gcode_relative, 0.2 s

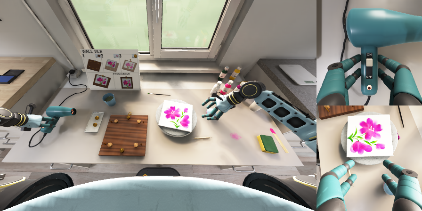R 435 -268 154, 11 45 -88, 97 -24 -1, 62, tips 19 -40 131, 19 38 131, -19 38 131, -19 -38 131. L 404 657 67, 34 0 -94, -1 -100 -1, 29, tips 19 23 131, 19 -23 131, -19 -23 131, -19 23 131. Base. Head 0 55. Camera 125 2 653, 57 0 -82, 0 -100 0

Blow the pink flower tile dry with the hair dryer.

T1 G91 G1 X0.0 Y0.0 Z0.0 A0.0 B0.0 C0.0 S69.4
T2 G91 G1 X0.6 Y-8.3 Z35.8 A0.0 B0.0 C0.0 S14.4
